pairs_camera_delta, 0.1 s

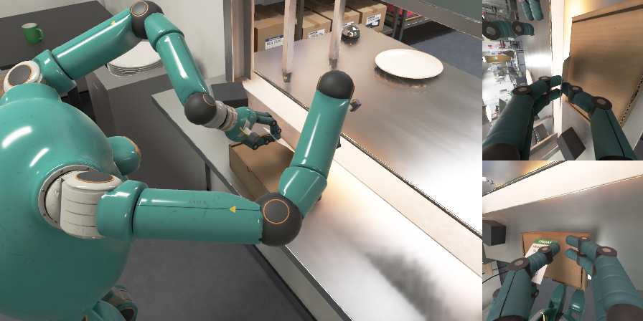R 195 -49 1108, 3 40 91, 47 80 -37, 8, tips 0 -13 146, 12 13 147, -12 12 147. L 79 -63 1156, 73 23 65, -51 81 29, 0, tips 0 5 144, 12 -7 146, -12 -9 146. Base. Camera 1737, -1 -78 -62

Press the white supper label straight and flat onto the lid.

R: position x=-21 y=+1 z=+34 rotation rx=+0.0 ry=+1.2 rz=+0.9 grip=-8 thumb thumb_x=+0 thumb_y=+6 thumb_z=+0 index index_x=+0 index_y=-6 index_z=+0 middle middle_x=+0 middle_y=-6 middle_z=+0 | L: position x=-8 y=+18 z=+8 thumb thumb_x=+0 thumb_y=-8 thumb_z=-4 index index_x=+0 index_y=+8 index_z=-4 middle middle_x=+0 middle_y=+6 middle_z=-3 | base forward=+0 left=+0 turn_left=+0.0
